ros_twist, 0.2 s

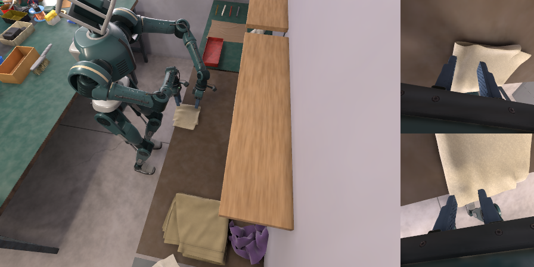R 355 58 822, 21 -31 -93, 0 -95 32, 36. L 475 59 823, -14 -32 -94, 0 -95 32, 36. Base. Camera 650 -826 1929, -9 52 -85, 98 17 0

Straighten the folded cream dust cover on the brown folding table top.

right_twist: {linear: {x: 0.004, y: -0.010, z: 0.093}, angular: {x: 0.25, y: 0.01, z: 0.00}}
right_gripper: {position: 0.036}
left_twist: {linear: {x: 0.004, y: -0.019, z: 0.096}, angular: {x: 0.28, y: 0.00, z: -0.02}}
left_gripper: {position: 0.036}
cmd_vel: {linear: {x: 0.000, y: 0.000}, angular: {z: 0.00}}
